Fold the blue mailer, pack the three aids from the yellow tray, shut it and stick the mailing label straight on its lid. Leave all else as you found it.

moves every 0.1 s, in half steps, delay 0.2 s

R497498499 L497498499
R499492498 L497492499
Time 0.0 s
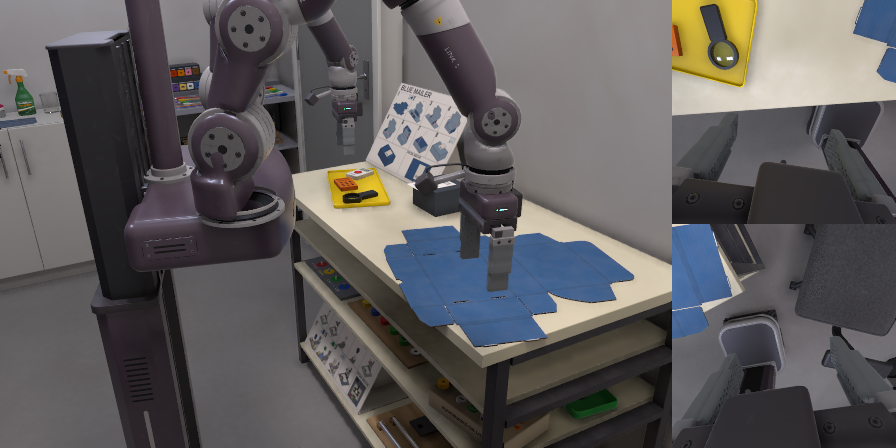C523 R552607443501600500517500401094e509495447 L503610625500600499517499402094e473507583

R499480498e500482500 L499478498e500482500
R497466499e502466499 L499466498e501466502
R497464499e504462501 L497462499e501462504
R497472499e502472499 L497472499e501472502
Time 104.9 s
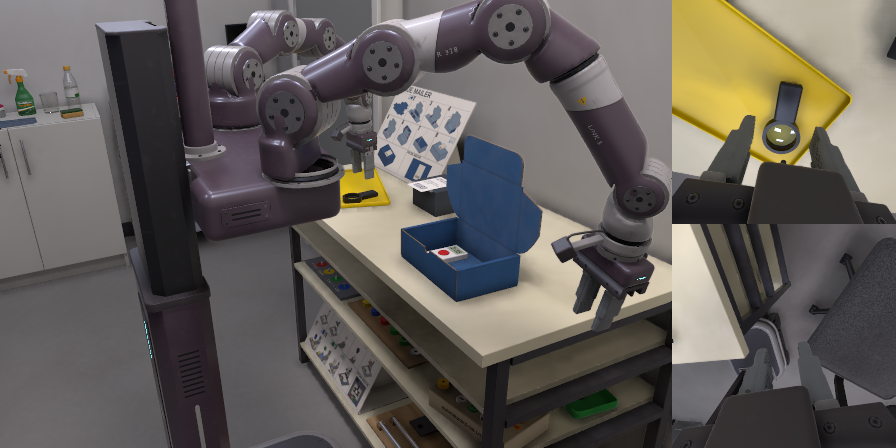C523 R595628442492598519537521409030e556520445 L516642665505600502548500412060e485539620

L517550505
L514560504
L507554502
L502548499
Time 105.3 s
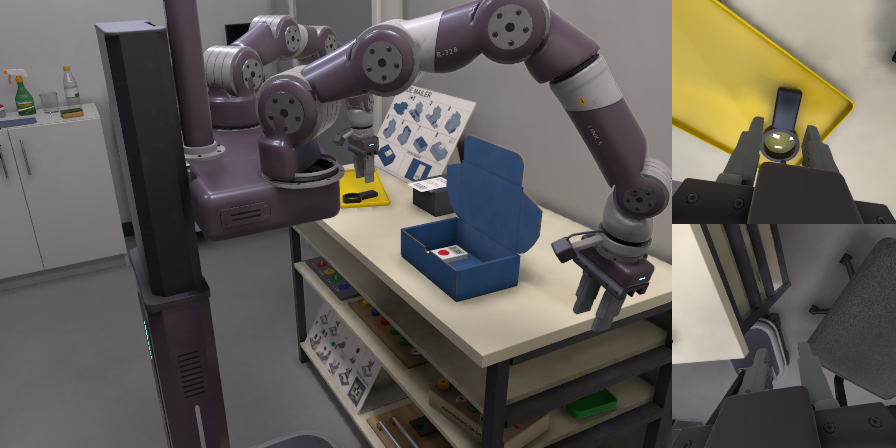C523 R595628442492598519537521410030e556520445 L518647666505600502548500412043e487545620

L499540498
L500524500
hold
hold
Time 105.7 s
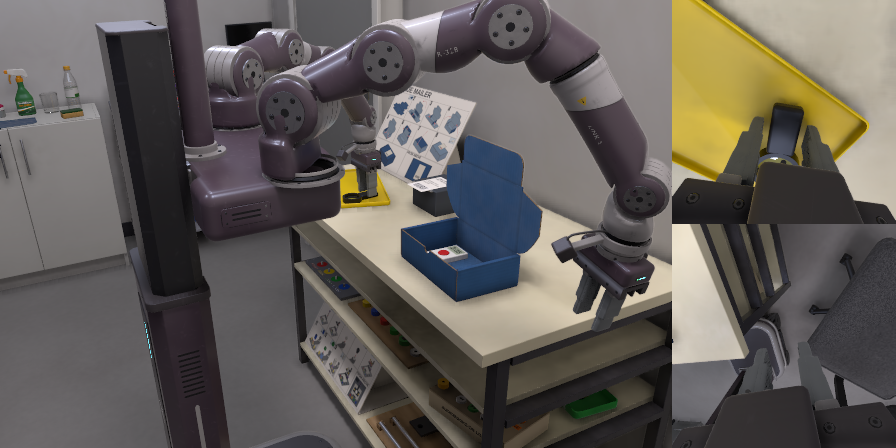C523 R595628442492598519537521410030e556520445 L519657666504600502548500412043e487556620

hold
hold
hold
L497498499500500500497
hold
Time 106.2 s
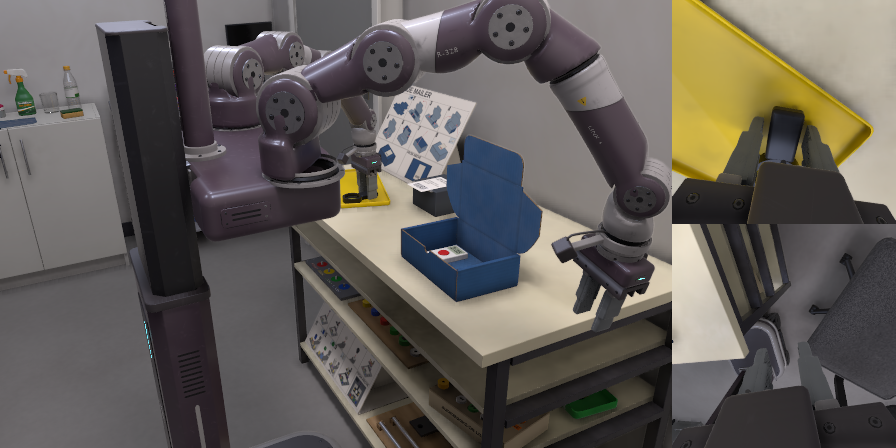C523 R595628442492598519537521410030e556520445 L519659666505600502548500412043e487557620

L499498498500500500497
L499498498
L497498499500500500497
hold
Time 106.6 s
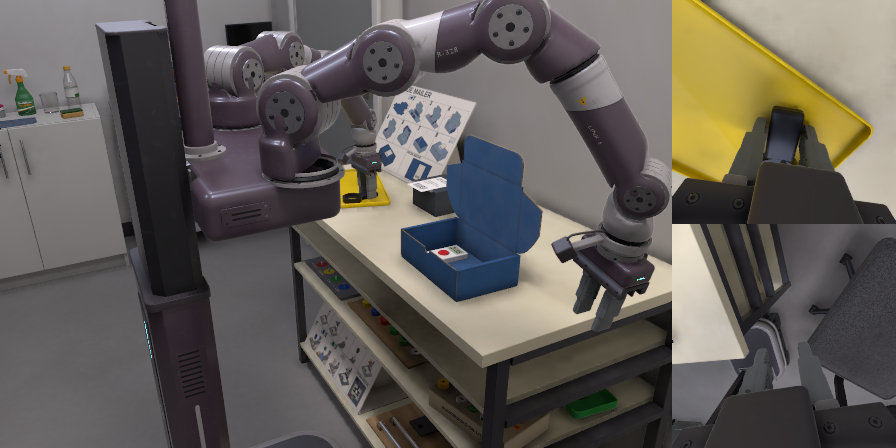C523 R595628442492598519537521409030e556520445 L519659666505600502548500412037e487557620

L497498499500500500497
hold
L499498498500500500497
hold
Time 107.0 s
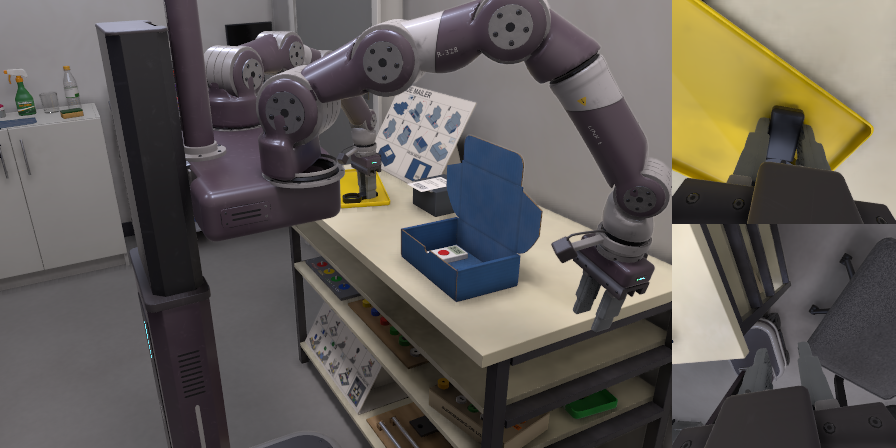C523 R595628442492598519537521409030e556520445 L519659666504600502548500413032e487557620

L498492501
L498478501
L497464499
L497452499
L499450498
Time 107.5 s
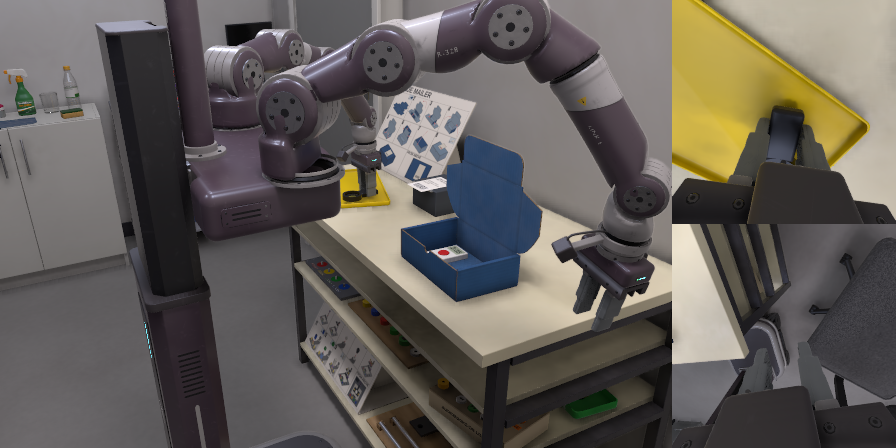C523 R595628442492598519537521409030e556520445 L519656666504600502548500413031e487555620

L499458498
L497472499500500500500
L498486501
hold
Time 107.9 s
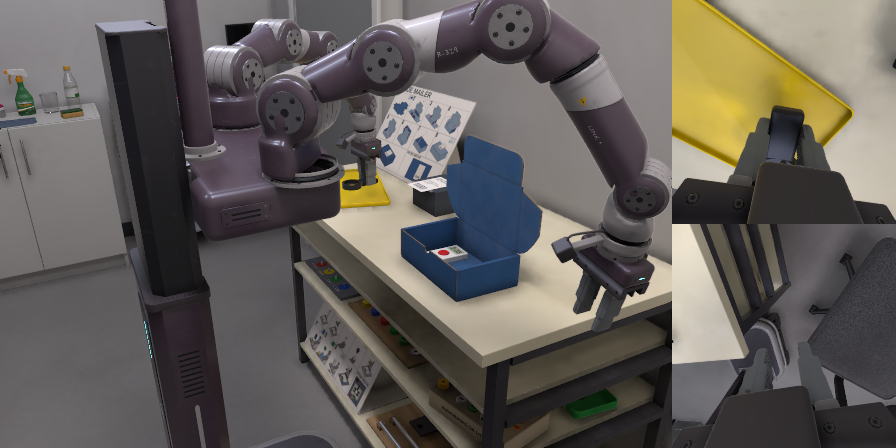C523 R595628442492598519537521410030e556520445 L519647666505600503548500413031e487546620

hold
L505492473
L512486443500502500500
L521482414498504501500
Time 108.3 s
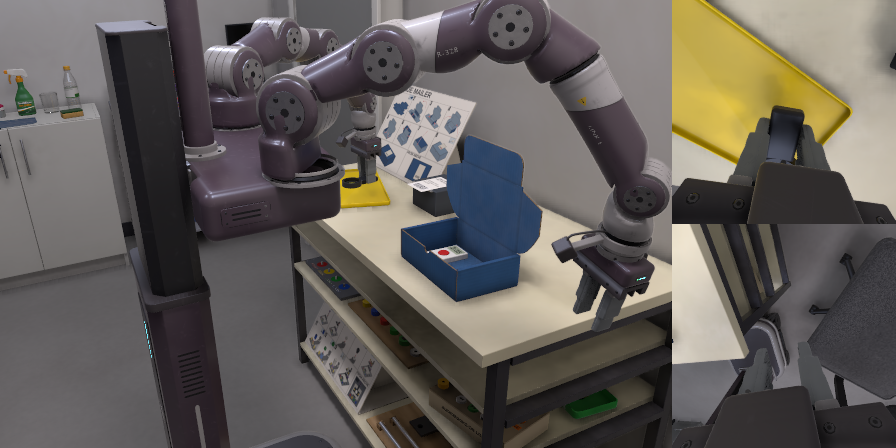C523 R595628442492598519537521409030e556520445 L519646666504600502549500413031e487545620

L525480398499506503500
L525480391499504503500
L527478389496504501500
L527478389496506501500
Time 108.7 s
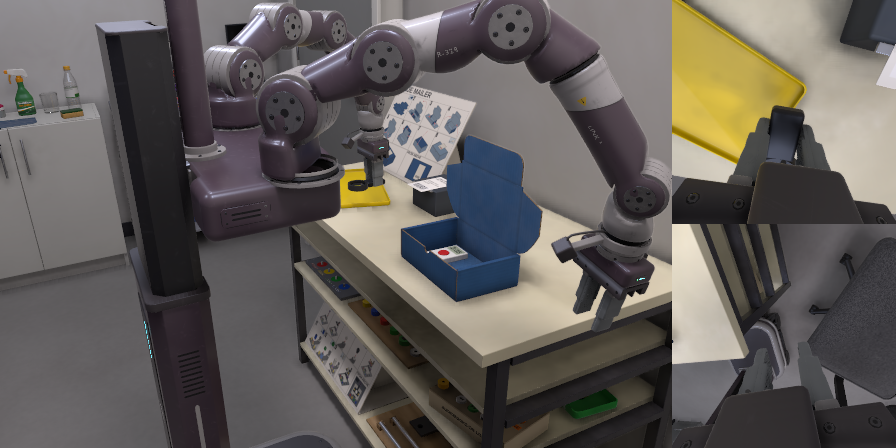C523 R595628442492598519537521409030e556520445 L524643647503600503546501411031e492534613

L525480390
L525480390497504503500
L527480389497506503500
L527480391496506501500
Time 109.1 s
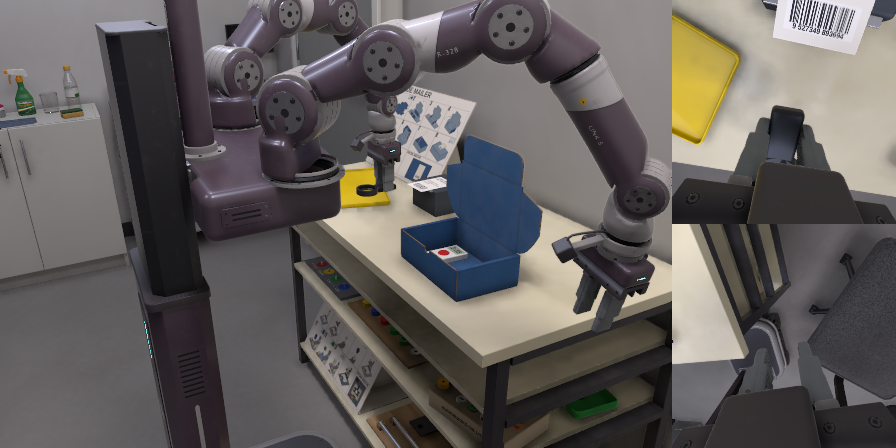C523 R595628442492598519537521410030e556520445 L529639624502600502543501410031e498524601

L527480391496504501500
L529482390498504501500
L534486391498504501500
L539490393
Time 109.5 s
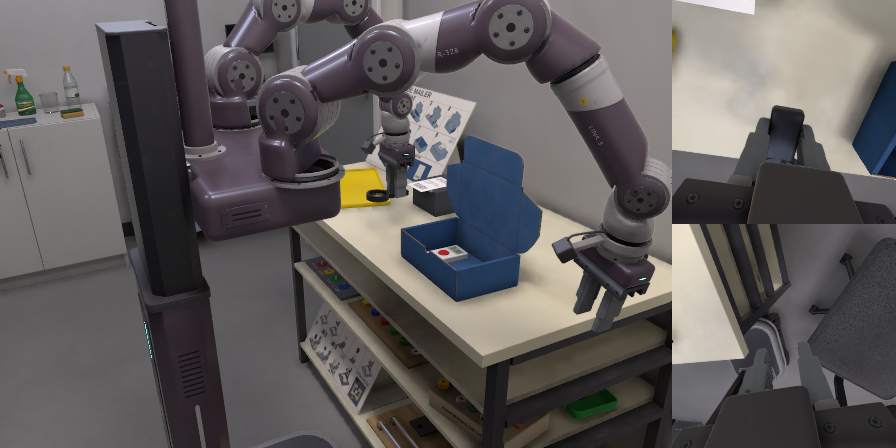C523 R595628441492598519537521410030e556520445 L536635601501600501540501408031e503518587

L544494396
L549496398497500499500
L551498399
L551498399499500496500
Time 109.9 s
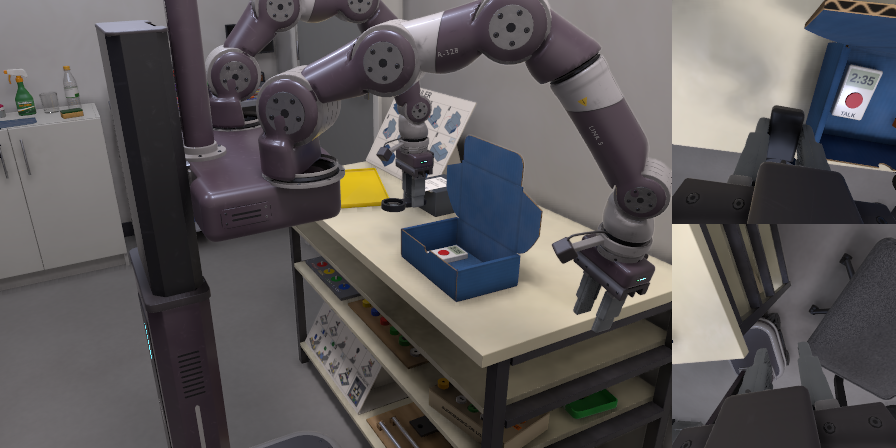C523 R595628441492598519537521410030e556520445 L544633579500600501539501408031e509516572

L551500399
L551502399
L552510406499500498500
L547536435499500496500
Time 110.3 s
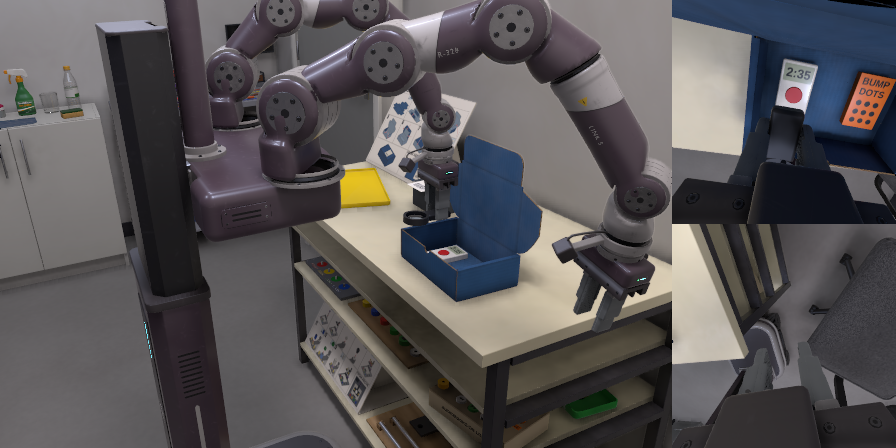C523 R595628441492598519537521410030e556519445 L555633558501600501539501408031e513518558

L539564465501502496500
L531580491501500496500
L523582505501500496500
L515570507
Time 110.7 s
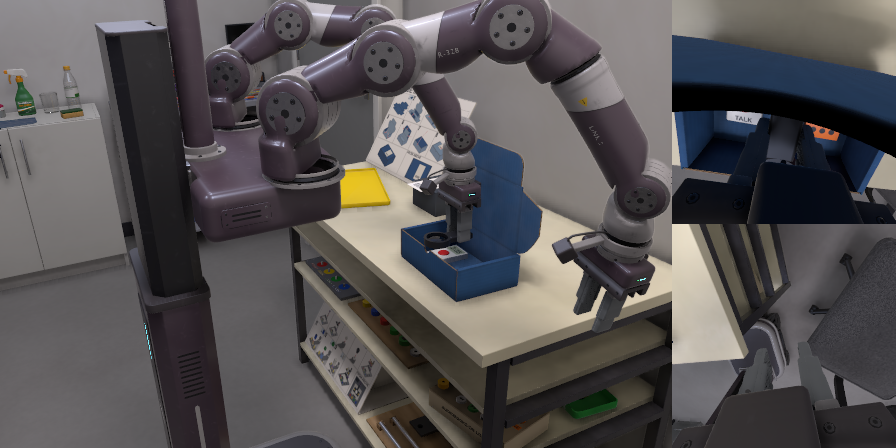C523 R595628441492598519537521410030e556519445 L564643546503600502538501408032e518529549

L508552506499500496500
L503538503
L499528503
L499514503
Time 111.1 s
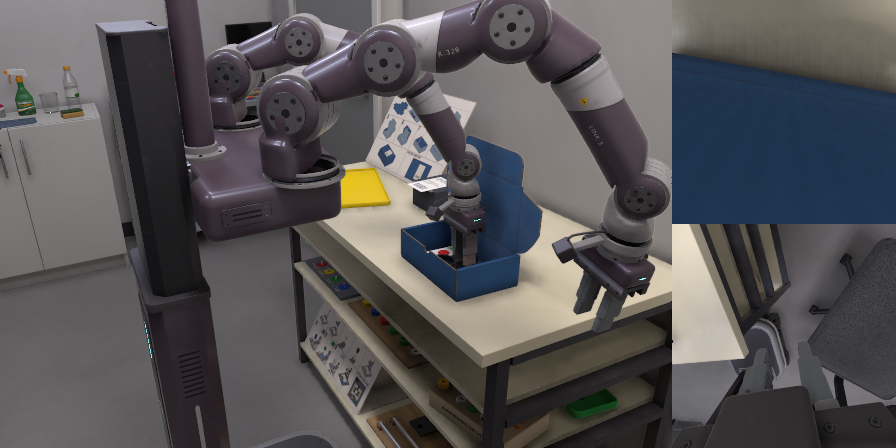C523 R595628441492598519537521410030e556519445 L568656547504600502538500408031e521544549

hold
L498500501
hold
R498498501500500500482 L496500501500500500506
hold
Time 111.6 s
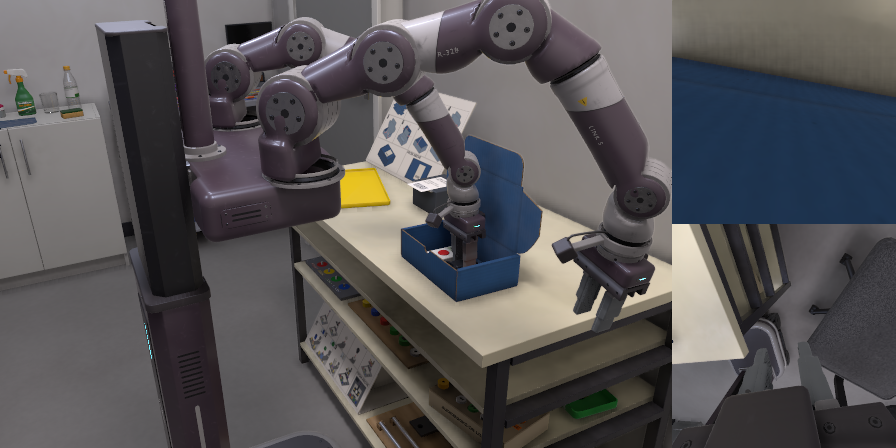C523 R595628441492598519537521410030e556519445 L568659547505600502538500408031e521547550

hold
hold
L498492501
L497468499
L497438499
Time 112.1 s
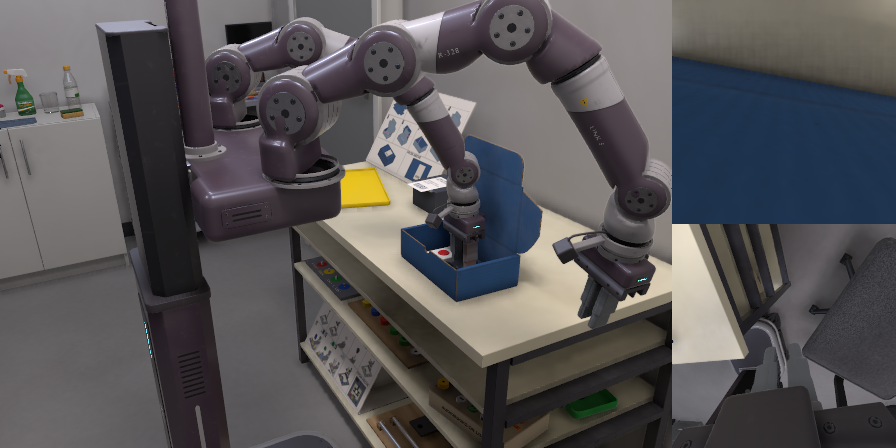C523 R595628441492598519537521410012e556520445 L567659547505600502538500408037e521547550

L496408499
R496498506 L488392502497500499500
R495498527502500499500 L460402514484500497500
R493500553504500499500 L433422526468502494500
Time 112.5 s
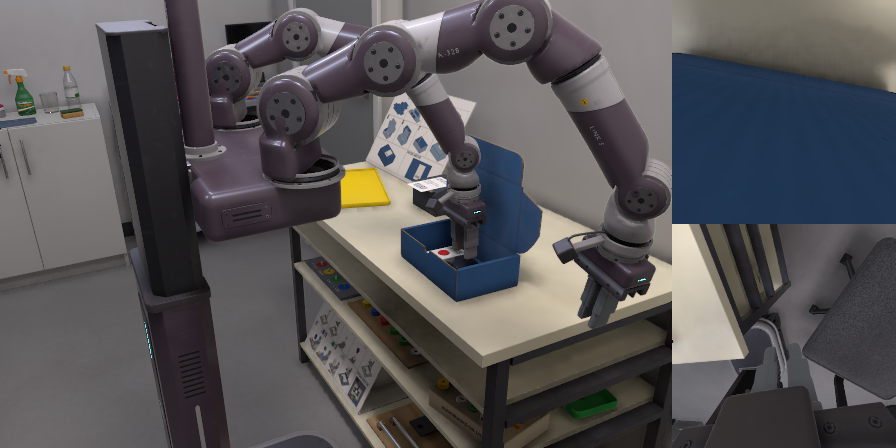C523 R595628441492598519537521410012e556520445 L567648547505600502538500408037e520537550

R493500581504500501500 L411452525455502493500
R490502599506500500500 L406474505450502490500
R490504605508500499500 L440494455463500490500
R490504603508500499500 L480508412478500491500
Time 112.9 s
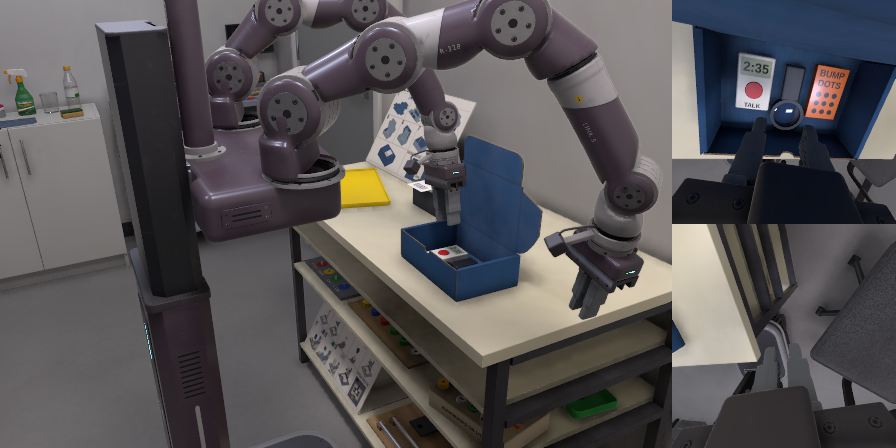C523 R594629451492597522537523410012e557518450 L556632550510598482537480409037e511518559

R491506601509500501500 L499514401488500496500
R492506603509500501500 L501512419490500497500
R491504607508500499500 L499506456
R490502605508502499500 L498500488
